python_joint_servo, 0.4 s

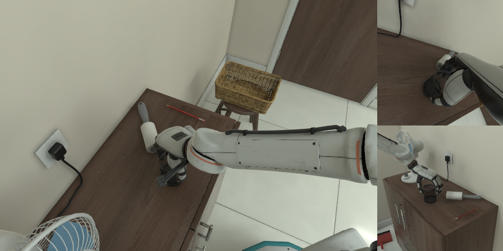R joints -41 10 117 -49 30 54, 528 346 70, 0 0 -100, 98 20 0, 72, tips 22 20 177, 30 113 178, 6 114 178, -18 108 173, -39 111 155. Torso joints 460. Camera 150 459 797, 56 -24 -80, -35 -93 3
arm.servo_j([-0.714, 0.168, 2.036, -0.853, 0.531, 0.950])
arm.gripper.move(0.072)
arm.move_thumb(0.022, 0.020, 0.177)
arm.move_index(0.030, 0.113, 0.178)
arm.move_middle(0.006, 0.114, 0.178)
arm.move_ring(-0.018, 0.108, 0.173)
arm.move_little(-0.039, 0.111, 0.155)
torso.move(0.460)

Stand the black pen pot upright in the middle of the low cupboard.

arm.servo_j([-0.726, 0.129, 2.063, -0.898, 0.486, 0.967])
arm.gripper.move(0.057)
arm.move_thumb(0.023, 0.035, 0.175)
arm.move_index(0.029, 0.102, 0.177)
arm.move_middle(0.006, 0.106, 0.177)
arm.move_ring(-0.018, 0.106, 0.173)
arm.move_little(-0.039, 0.108, 0.155)
